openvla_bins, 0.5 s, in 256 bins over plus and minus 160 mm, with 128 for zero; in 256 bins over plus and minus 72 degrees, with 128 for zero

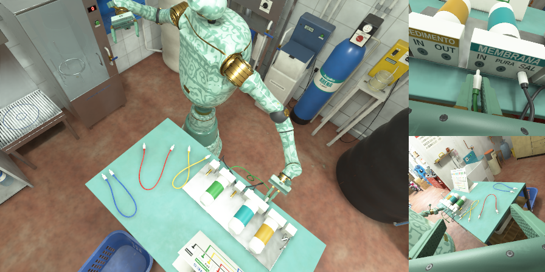R -396 -501 1142, 21 96 -20, -97 23 10, 110. L 333 329 1187, -61 79 9, -74 -60 29, 14. Base. Camera 1186, 9 -52 -85

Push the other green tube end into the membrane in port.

128 128 128 128 128 128 255 122 134 124 128 128 128 0 128 128 128
